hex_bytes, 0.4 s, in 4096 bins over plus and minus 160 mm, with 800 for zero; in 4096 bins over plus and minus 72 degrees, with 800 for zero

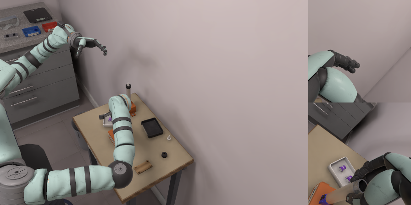R -137 923 833, 1 100 -1, -29 2 96, 14, tips 12 26 104, 21 53 105, 5 53 105. L -211 589 864, 26 5 -96, -97 3 -26, 81, tips 13 10 103, 18 -89 104, 3 -89 105. Base. Camera 1905, 3 70 72, 100 -5 0

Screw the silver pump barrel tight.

809800805807807D4FFFE8008008008008008008008008008008037FB800800800000800800800800800800800800800800800800
